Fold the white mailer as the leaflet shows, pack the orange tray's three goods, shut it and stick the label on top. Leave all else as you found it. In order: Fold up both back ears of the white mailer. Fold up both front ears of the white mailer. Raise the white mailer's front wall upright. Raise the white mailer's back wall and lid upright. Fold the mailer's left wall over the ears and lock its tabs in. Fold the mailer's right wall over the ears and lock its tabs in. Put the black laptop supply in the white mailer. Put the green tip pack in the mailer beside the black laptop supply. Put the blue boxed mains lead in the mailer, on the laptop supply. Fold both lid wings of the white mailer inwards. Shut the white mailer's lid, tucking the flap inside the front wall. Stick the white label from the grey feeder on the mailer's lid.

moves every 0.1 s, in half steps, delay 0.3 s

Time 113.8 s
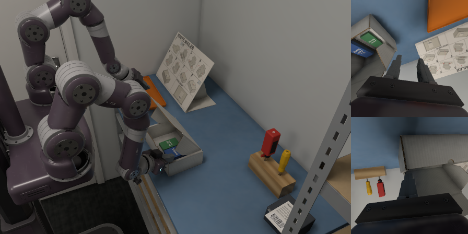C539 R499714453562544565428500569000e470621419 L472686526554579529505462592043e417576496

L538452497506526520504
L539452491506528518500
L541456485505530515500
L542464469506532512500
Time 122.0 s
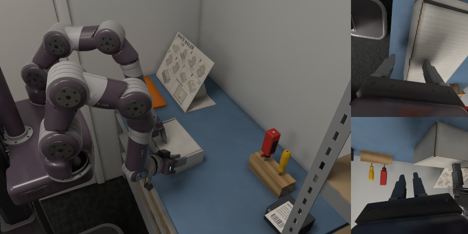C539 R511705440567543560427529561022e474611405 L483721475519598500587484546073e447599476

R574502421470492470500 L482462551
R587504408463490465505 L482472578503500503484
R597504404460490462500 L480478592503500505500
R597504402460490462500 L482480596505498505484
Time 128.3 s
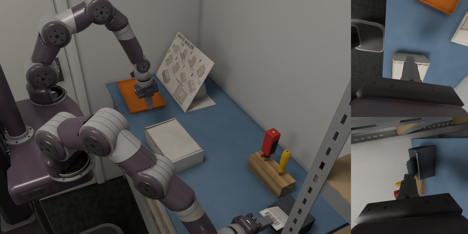C539 R577709382583524551479597487000e489642368 L474702519512599505587487547000e434585501

R421476574 L546514494496498509500
R428490596500498500500
R431498603
R433498603
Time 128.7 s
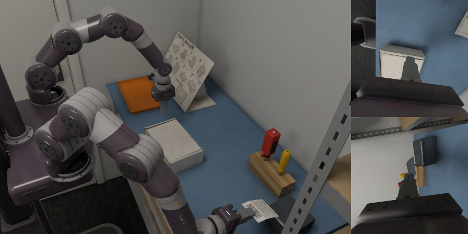C539 R559698384583525550479597487000e481624367 L491706516500600500587500549000e445596501

R433500603502500500500
R435502604e494488568 Le500504500
R435502604e503490573 Le498504500
R433500603e506494579 Le496502499
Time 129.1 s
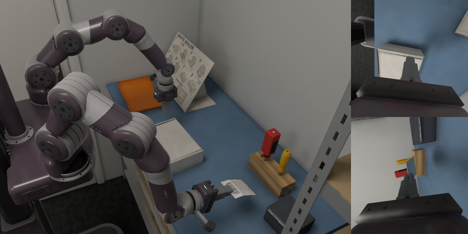C539 R545698405583525550479597487000e477618379 L491707516500600500587500549000e447598501

R433500601
R433500601e487502598 Le498502500
R433500601500500500500e481502608 Le498502500
R433500601
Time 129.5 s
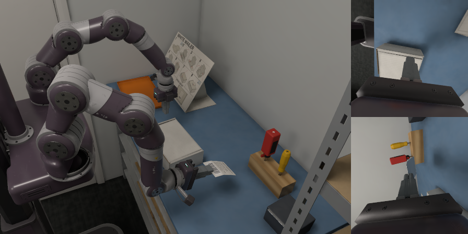C539 R531698426583526549478597487000e476615394 L491707517500600500587500549000e446599500

R433500601
R434502599 L498498500
R434502599
R434500599
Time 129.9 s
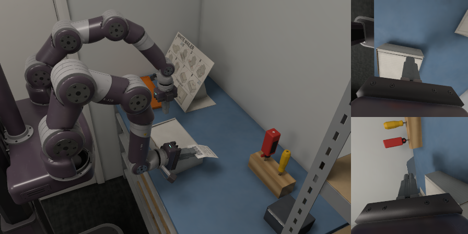C539 R518699448583526549478597487000e471615417 L491707517500600500587500549000e446599500

R433498601502500500500
R437500592
R460500556500500502500
R485500519
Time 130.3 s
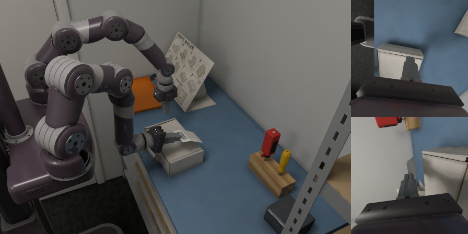C539 R504699469584526549478597487000e456616437 L491707517500600500587500549000e446599500

hold
hold
hold
hold
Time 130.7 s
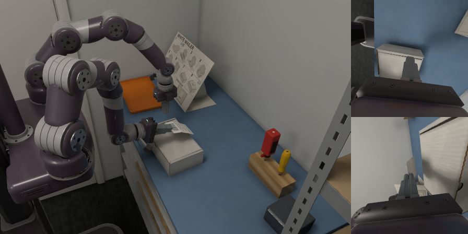C539 R497700480584526548478597487000e445616445 L491707517500600500587500549000e446599500

R500498498
R502500499 L500496498
hold
hold
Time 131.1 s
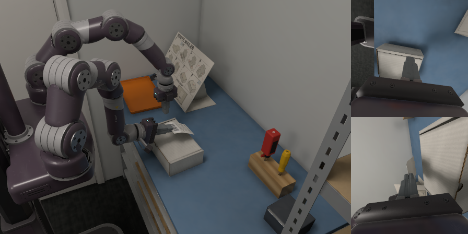C539 R497700480584526548477597487000e445616445 L491707517500600500587500549000e446599500

hold
R489522487500504500500 L497530495
R478546480500506500500 L497560495
R475550482500504502500 L499556498
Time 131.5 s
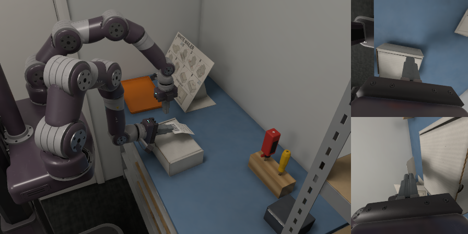C539 R498700480584526548477597487000e446616445 L492707517500600500587500549000e446599500

R479546485497502503500 L500534500
R480540487497500505500 L499520498
R484534490496500507500 L497514497
R487526493496500509500 L499512498
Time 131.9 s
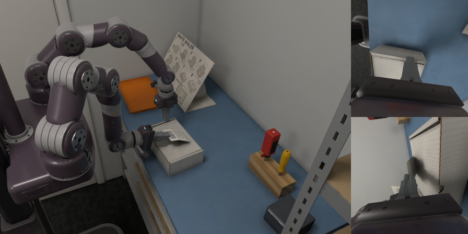C539 R494709477585527546476596487000e444623447 L492717516500600499587501549000e449606501

R489520493496500507512 L499514498
R495506497497500505500 L499516498
R500496498
hold
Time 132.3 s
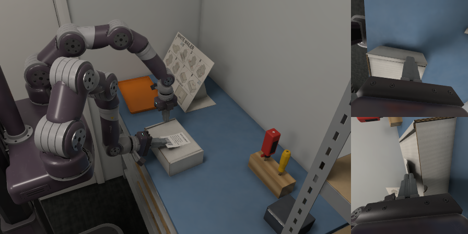C539 R491716475583532545471595485001e442628448 L492719516500600500587500549000e449608501

R500496500 Le508502500
R489496495499500504500
R476496488496500507500
R467494484492500517500 L496514499502500500500
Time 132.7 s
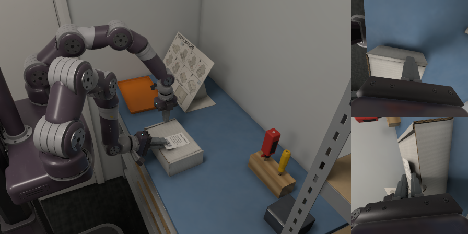C539 R490715474583534544470594483012e442627448 L492719516500600500587500549000e450609501

R465492482488500524500
R478494487490500516500
hold
R502500500500500502500
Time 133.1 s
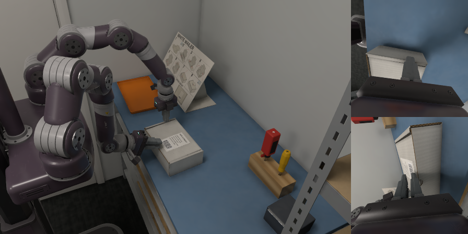C539 R485714472579543543462590480012e439622448 L492719516501600500587499549000e450608501

hold
hold
hold
hold
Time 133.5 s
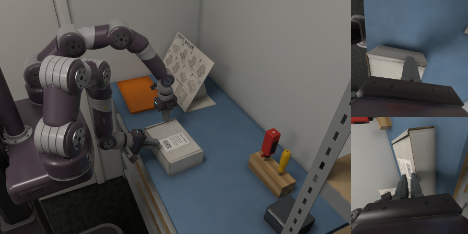C539 R483714471577549541457587477012e438617447 L492719516501600500587499549000e450608501

hold
R501500502
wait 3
R529492517496500509494
R560486535490500516488
R575488540490500516500
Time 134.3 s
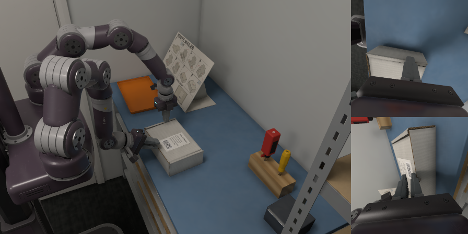C539 R483714471577549541457587477012e438617447 L492719516501600500587499549000e450608501

R575492538492500515500
R573496538495500511500
R571502539496500509500
R567516536496500507500
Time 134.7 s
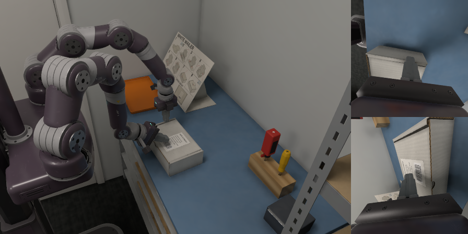C539 R495712478572558538449581472000e447611445 L492719516501600500587499549000e450608501

R561526531
R535526518500500502500
R509518504
R496508499
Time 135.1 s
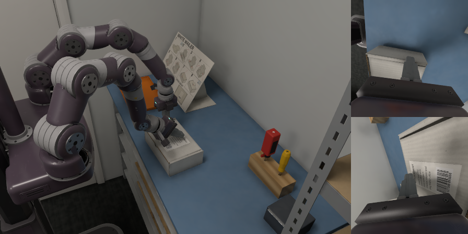C539 R510715486568564536444577470000e458612445 L492719516501600500587499549000e450608501

hold
hold
hold
hold
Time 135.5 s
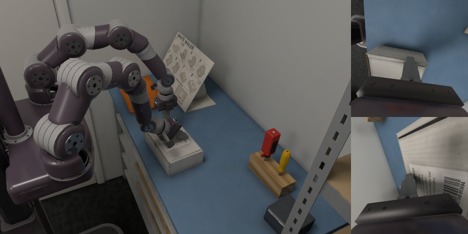C539 R513718487568564536444577470000e461616446 L492719516501600500587499549000e450608501

R498502500
R493506496
R474508488
R453510474
R440508467
R438508465
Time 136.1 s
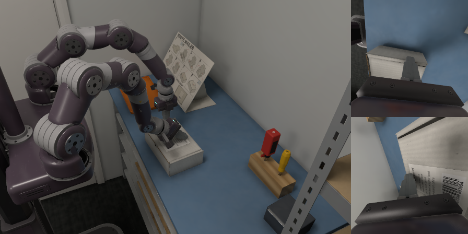C539 R512718487568563537444577470000e460616446 L492719516501600500587500549000e450608501

R440508465
R442508466
R440506467
R444506468
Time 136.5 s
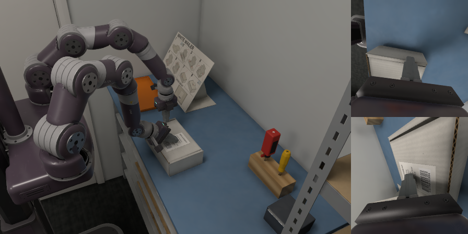C539 R501718481568563537445578470000e455615446 L492719516501600500587499549000e450608501

R464506479
R486504491
hold
hold
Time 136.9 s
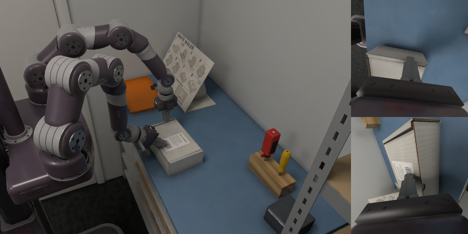C539 R490719475568563537445578470000e448614447 L492719516501600500587499549000e450608501

R497488495
R498470491500500500522 L496512499
R510446482505500489500 L496500499
R524430467511500480536 L496482499500500502530
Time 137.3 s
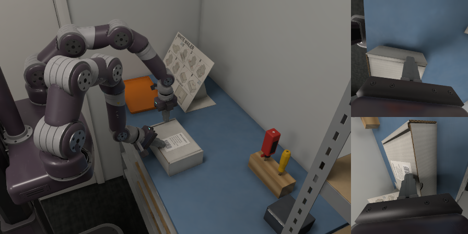C539 R489719475568564537444577470000e447613447 L492719516501600500587499549000e450608501

R533430448511500478500 L496446499
R534442432511500480511 L491414502502500500537
R537456422508500483500 L469412509
R538466418505502487511 L448426521500500500511
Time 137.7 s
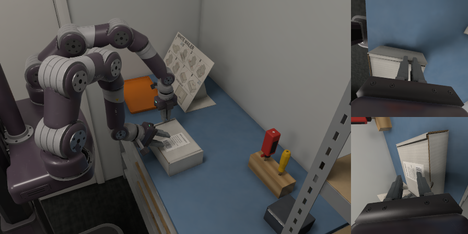C539 R493707470573556540451583473038e447606443 L492716517500600500587500549027e449607501

R540472417505502489500 L433440532
R536474424505500489500e544498428 L430452535
R522484452e524500450 L454472522
R507494481e508502483 L480490506
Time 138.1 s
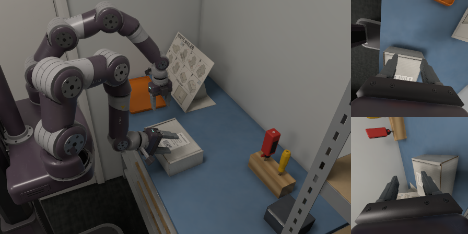C539 R501698454578546542460589478060e455603432 L484699520501600500587499549060e442592501

Re500502500
R500500500500502500500
hold
hold
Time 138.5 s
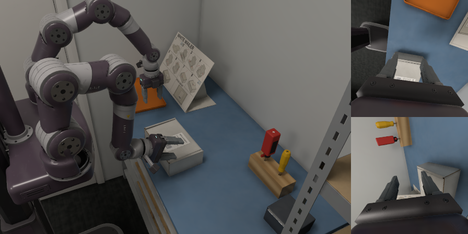C539 R505695445580542544463591479060e461602422 L476694523500600500587500549060e435585503

L496498499
hold
R497500497
hold
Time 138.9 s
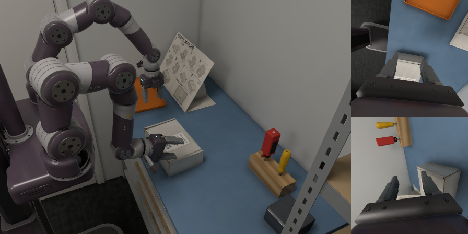C539 R505695446580542543463591480060e460602422 L476695524500600500587500549060e435585503

hold
R499498498
hold
hold
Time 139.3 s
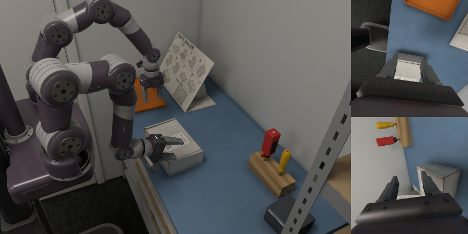C539 R505695445580542543463591480060e460602422 L476695524500600500587500549060e435585503

hold
hold
hold
hold
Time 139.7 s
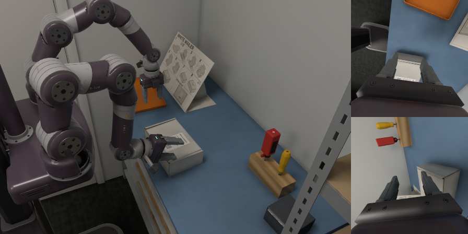C539 R505695445580542543463591480060e461602422 L476695524500600500587500549060e435585503

hold
hold
hold
hold
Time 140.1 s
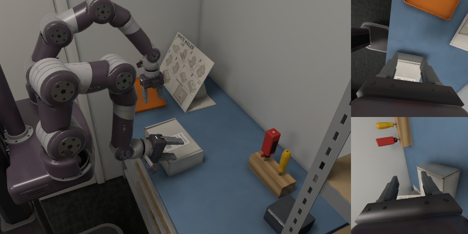C539 R505695445580542543463591480060e461602422 L476695524500600500587500549060e435585503

done
